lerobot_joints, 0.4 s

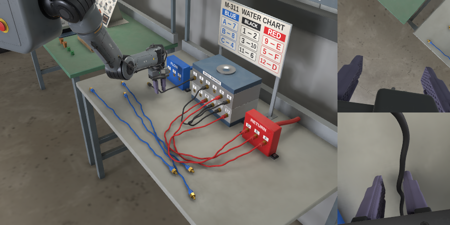R joints 22 6 -4 58 -18 -84 -35, 529 -277 831, -7 -10 -99, -81 58 0, 30. L joints 143 -3 132 72 78 61 -144, 535 396 1439, 0 0 -100, 0 -100 0, 94. Torso joints 588. Base. Camera -764 -975 1771, 72 36 -59, 44 -90 -1
{"right_j1.pos": 22.5, "right_j2.pos": 6.1, "right_j3.pos": -4.4, "right_j4.pos": 58.3, "right_j5.pos": -18.4, "right_j6.pos": -84.5, "right_j7.pos": -34.6, "right_grip.pos": 32, "left_j1.pos": 142.7, "left_j2.pos": -3.1, "left_j3.pos": 132.2, "left_j4.pos": 71.5, "left_j5.pos": 77.6, "left_j6.pos": 60.7, "left_j7.pos": -144.4, "left_grip.pos": 100, "t1.pos": 588.2, "forward.pos": 0.0, "left.pos": 0.0, "turn_left.pos": 0.0}

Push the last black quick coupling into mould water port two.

{"right_j1.pos": 22.6, "right_j2.pos": 5.9, "right_j3.pos": -3.4, "right_j4.pos": 54.4, "right_j5.pos": -16.3, "right_j6.pos": -79.3, "right_j7.pos": -33.1, "right_grip.pos": 75, "left_j1.pos": 142.7, "left_j2.pos": -3.1, "left_j3.pos": 132.2, "left_j4.pos": 71.5, "left_j5.pos": 77.6, "left_j6.pos": 60.7, "left_j7.pos": -144.3, "left_grip.pos": 100, "t1.pos": 588.2, "forward.pos": 0.0, "left.pos": 0.0, "turn_left.pos": 0.0}
